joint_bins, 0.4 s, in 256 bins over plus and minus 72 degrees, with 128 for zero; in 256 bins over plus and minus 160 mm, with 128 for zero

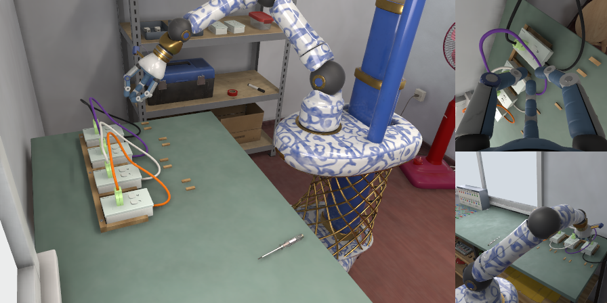R joints 67 44 65 97 -54 28 -164, 659 -186 149, 65 1 -76, -76 -2 -65, 14, tips 0 -15 147, 13 8 147, -13 7 147. Torso joints 430. Base. Camera 862 966 686, -36 -76 -54, -92 40 5

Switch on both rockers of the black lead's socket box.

147 125 149 137 127 136 128 67 128 117 128 138 134 128 118 133 128 128 128 128 128
